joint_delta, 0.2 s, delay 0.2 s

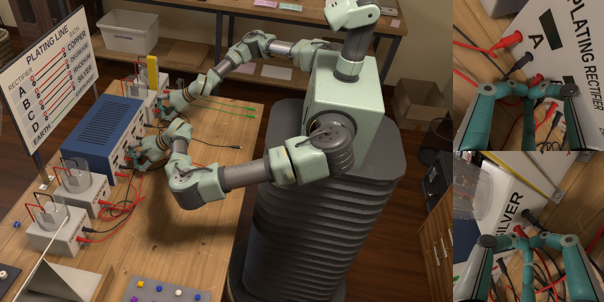R joints 71 43 -96 99 41 -67 -79, 648 -234 885, 74 -1 -67, -67 2 -74, 2, tips 0 -7 130, 8 5 133, -10 5 132. L joints 68 19 -91 90 48 -87 -69, 649 54 884, 72 2 -69, 69 2 72, 2, tips 0 7 129, 9 -4 133, -9 -4 133. Torso joints 406. Base. Camera 194 903 1829, 11 -71 -69, -98 -20 6

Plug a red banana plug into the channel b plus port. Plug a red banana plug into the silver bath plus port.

R508481499449509535469498t500503499i491495493m509496494 L508488501446496545463498t500497499i489505493m509505493 B500500500
